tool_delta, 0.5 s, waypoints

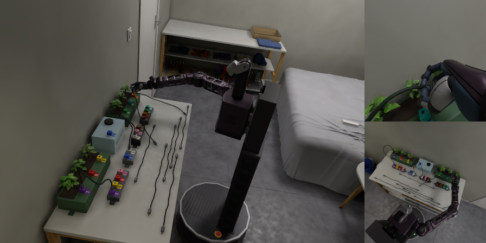R -234 913 1626, -65 43 -62, -69 0 73, 0, tips 14 31 90, 20 43 92, 5 38 53, -9 36 47, -18 35 42. Base. Camera 1075, 7 57 82, 99 -12 0

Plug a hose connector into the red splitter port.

R511500489500500500500t501508497i497493496m500500500r500500500l501499501 B500500500
